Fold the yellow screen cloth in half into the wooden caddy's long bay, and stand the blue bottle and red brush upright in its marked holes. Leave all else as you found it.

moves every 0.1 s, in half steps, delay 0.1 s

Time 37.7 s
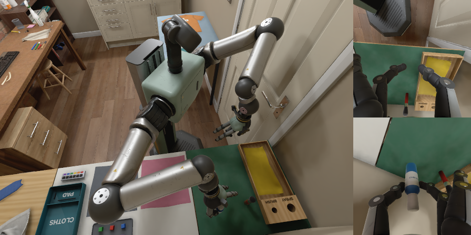C555 R538694274528593474568500573024t500478644i523588640m500520646r477589640e452620269 L567692356500600500599500512024t500522645i523398629m500480646r477398629e592594423

R566422504500486500500i500493504r500499501e549428518
R580442503500478500500r500499501
R591464504500470500500r500498501
R592482505500466500500i500498501r500500499
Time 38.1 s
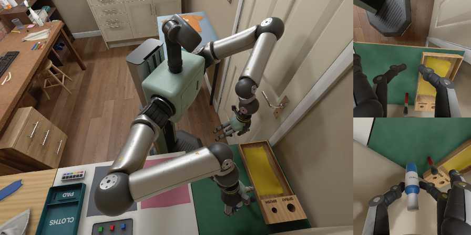C555 R554680274530593478558500581024t500478644i523581644m500520646r477588641e464608272 L567692356500600500599500512024t500522645i523398629m500480646r477398629e592594423

R591492504498464499500
R591496504498464499500
R592498505498464499500
R592500505499464497500
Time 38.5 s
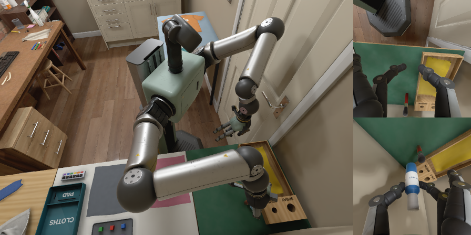C555 R575679275534593487534500594024t500478644i523580644m500520646r477583644e479606274 L567692356500600500599500512024t500522645i523398629m500480646r477398629e592594423

R592502505499466497500
R592510505498472499500
R592520505498478499500
R585530506501484498500e582514528
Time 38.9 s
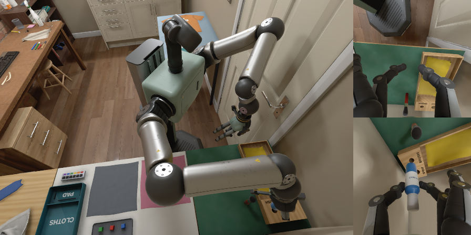C555 R596681275536593496511500599024t500478644i523580644m500520646r477583644e497607278 L567692356500600500599500512024t500522645i523398629m500480646r477398629e592594423

R577536504501492498500
R569540503498496499500
R562540504
R544528505
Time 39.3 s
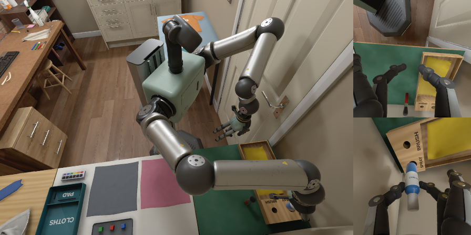C555 R613690276537593498505500600024t500478644i523580644m500520646r477583644e513612285 L567692356500600500599500512024t500522645i523398629m500480646r477398629e592594423

R527516504
R510504502
R501500503
hold
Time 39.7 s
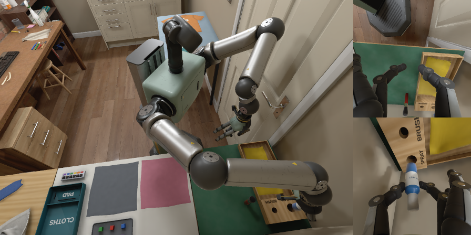C555 R618694276537593498505500600024t500478644i523580644m500520646r477583644e517614286 L567692356500600500599500512024t500522645i523398629m500480646r477398629e592594423

hold
R496510505501500498500
R494522504
R495526502
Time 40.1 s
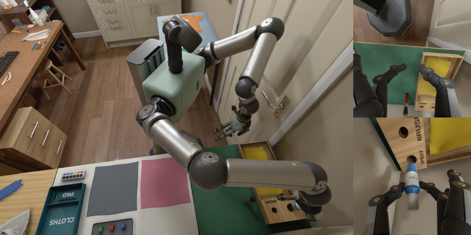C555 R618696276538593499505500600024t500478644i523580644m500520646r477583644e516615285 L567692356500600500599500512024t500522645i523398629m500480646r477398629e592594423

R497526503502500501500
R496526505
R497524503
R499526502
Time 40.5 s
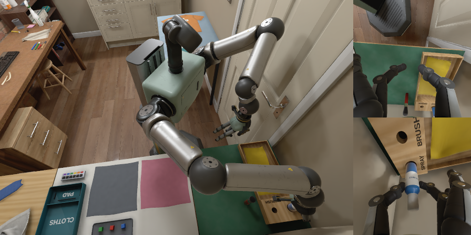C555 R617702277537593500505499600024t500478644i523580644m500520646r477583644e516618284 L567692356500600500599500512024t500522645i523398629m500480646r477398629e592594423

R499532502
R498532504
R498524504
R497512501
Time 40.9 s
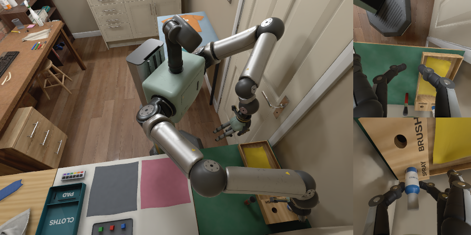C555 R617709277537593500505499600024t500478644i523580644m500520646r477583644e517622283 L567692356500600500599500512024t500522645i523398629m500480646r477398629e592594423

R497500501
hold
hold
R499498502t500522491i500499500m500466484r500505497
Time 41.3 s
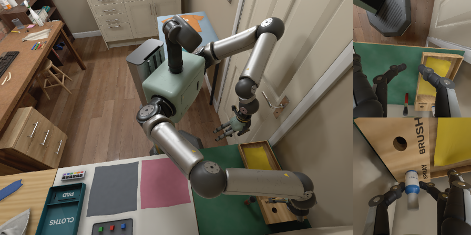C555 R617710276537593499505499600024t500478644i523580644m500520646r477583644e517622283 L567692356500600500599500512024t500522645i523398629m500480646r477398629e592594423

R499500502t500508497m500488496r500502499
Rt500499500i500501500m500499500r500499500
Ri500501500m500500499r500499501
R498496504t500499500
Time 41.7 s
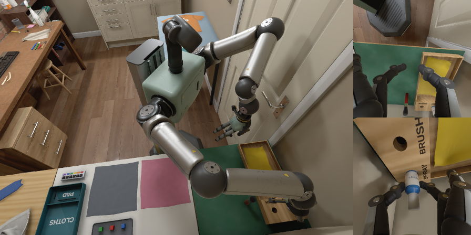C555 R617710276537593499505499600028t500476644i523581644m500522646r477583644e517623283 L567692356500600500599500512024t500522645i523398629m500480646r477398629e592594423

R497492503m500499500
R494484504t500497500i500505497m500502500r500504497
R488472503t500492500i500511494m500507500r500509494e493480501
R479452502t500490500i500515490m500509500r500511493
